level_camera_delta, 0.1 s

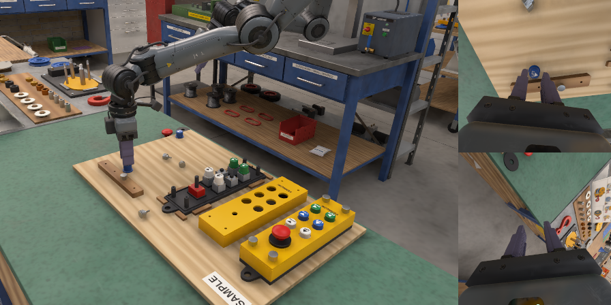R -110 381 1352, -53 84 -10, -80 -53 -26, 38. L -245 510 913, 0 100 0, 38 0 -93, 28. Base. Camera 565, 2 47 88, 100 -5 0

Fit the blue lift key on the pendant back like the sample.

R500500500 L501516501501500500500 B500500500
